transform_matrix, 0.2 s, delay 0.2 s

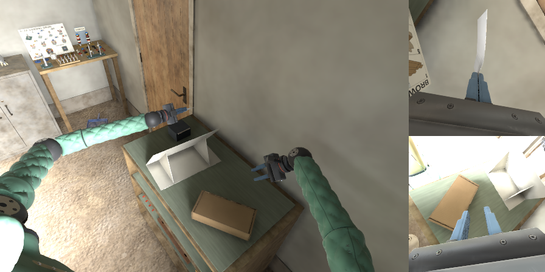R 889 -50 327, -31 59 -75, 47 77 42, 31. L 975 519 326, 99 -12 -10, 15 56 81, 0. Base. Camera 257 -316 1135, 54 50 -68, 71 -71 4
right matrix: -0.824 0.475 -0.309 0.889 0.225 0.775 0.591 -0.050 0.520 0.418 -0.745 0.327; gripper: 0.031
left matrix: 0.046 0.151 0.987 0.975 0.818 0.561 -0.124 0.519 -0.573 0.814 -0.098 0.326; gripper: 0.000
base: 0.000 0.000 0.000

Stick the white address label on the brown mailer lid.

right matrix: -0.824 0.475 -0.308 0.889 0.225 0.774 0.592 -0.050 0.519 0.419 -0.745 0.328
left matrix: -0.009 0.234 0.972 0.956 0.786 0.602 -0.137 0.447 -0.618 0.763 -0.189 0.389
